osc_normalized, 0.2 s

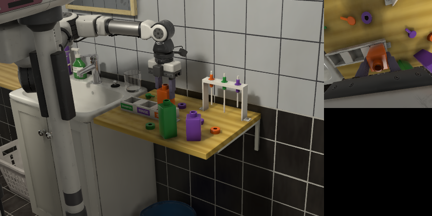R 608 -219 811, 0 1 -100, -23 -97 -1, 45. Base. Camera -685 -855 1363, 82 42 -39, 43 -90 -5

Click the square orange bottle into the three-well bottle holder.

[-0.002, -0.001, -0.081, 0.000, 0.000, 0.000, 0.37, 0.000, 0.000, 0.000]
